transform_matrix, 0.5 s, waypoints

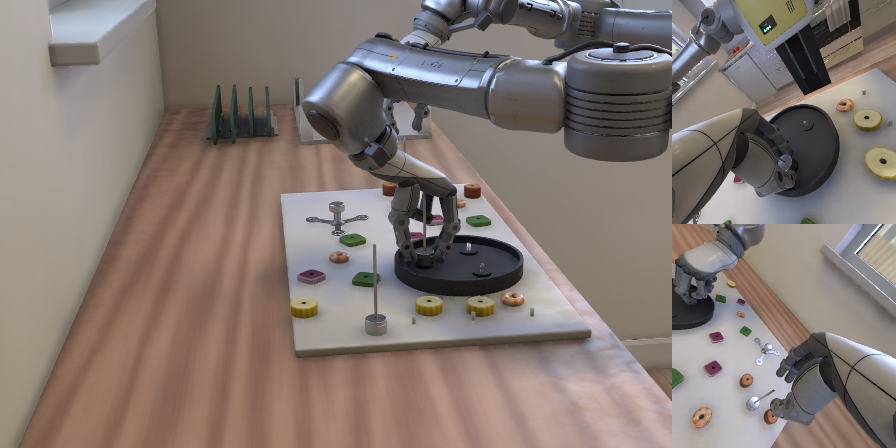R 608 -360 141, 0 0 -100, 92 39 0, 32, tips 15 27 134, 26 75 135, 7 75 135, -11 44 72. L 631 -40 43, 1 0 -100, 94 35 1, 21, tips 15 -32 134, 26 -68 136, 7 -69 136, -11 -47 60. Base. Camera 824 1085 473, -7 -94 -32, -100 8 -3
right matrix: -0.387 0.922 -0.004 0.608 0.922 0.387 -0.003 -0.360 -0.001 -0.005 -1.000 0.141; gripper: 0.032; thumb: 0.015 0.027 0.134; index: 0.026 0.075 0.135; middle: 0.007 0.075 0.135; ring: -0.011 0.044 0.072
left matrix: -0.346 0.938 0.009 0.631 0.938 0.346 -0.001 -0.040 -0.004 0.008 -1.000 0.043; gripper: 0.021; thumb: 0.015 -0.032 0.134; index: 0.026 -0.068 0.136; middle: 0.007 -0.069 0.136; ring: -0.011 -0.047 0.060
base: 0.000 0.000 0.000

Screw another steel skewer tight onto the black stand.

right matrix: -0.387 0.922 -0.004 0.608 0.922 0.387 -0.004 -0.359 -0.002 -0.006 -1.000 0.120; thumb: 0.014 0.026 0.134
left matrix: -0.972 0.234 0.004 0.630 0.234 0.972 0.010 -0.039 -0.001 0.010 -1.000 0.043; gripper: 0.028; thumb: 0.015 -0.029 0.134; index: 0.026 -0.073 0.135; middle: 0.007 -0.073 0.136; ring: -0.011 -0.044 0.067
